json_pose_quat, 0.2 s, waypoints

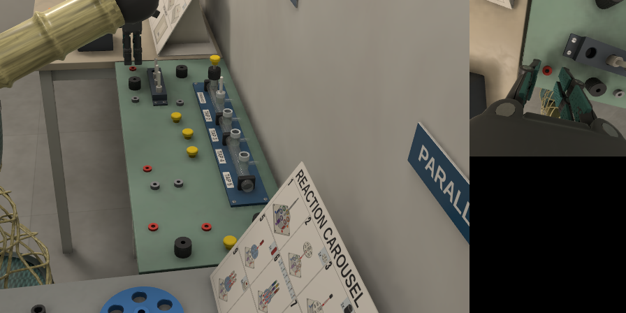R 483 415 48, 0 0 -100, 14 -99 0, 36. Camera 616 -1268 881, 9 81 -58, 100 -7 7
{"arm": {"position": [0.483, 0.415, 0.048], "rotation": [0.002, 0.998, 0.068, 0.000], "gripper": 0.036}}

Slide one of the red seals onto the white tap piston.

{"arm": {"position": [0.483, 0.415, 0.038], "rotation": [0.000, 0.998, 0.068, 0.001]}}
